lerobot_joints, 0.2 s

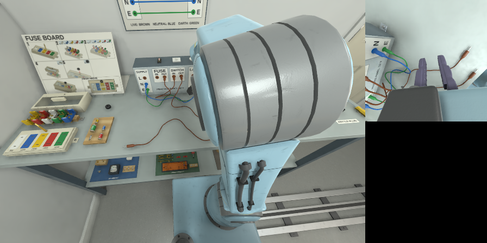R joints -85 15 -86 114 -19 57 37, 471 11 980, 28 -31 -91, -76 -65 -1, 22. Torso joints 349. Camera 15 178 1331, 62 -5 -78, -9 -100 0
{"j1.pos": -84.6, "j2.pos": 15.4, "j3.pos": -86.3, "j4.pos": 113.6, "j5.pos": -19.2, "j6.pos": 57.1, "j7.pos": 36.9, "grip.pos": 31, "t1.pos": 349.3}

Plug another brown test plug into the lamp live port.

{"j1.pos": -89.3, "j2.pos": 20.2, "j3.pos": -95.5, "j4.pos": 119.4, "j5.pos": -17.4, "j6.pos": 58.5, "j7.pos": 46.5, "grip.pos": 33, "t1.pos": 348.9}
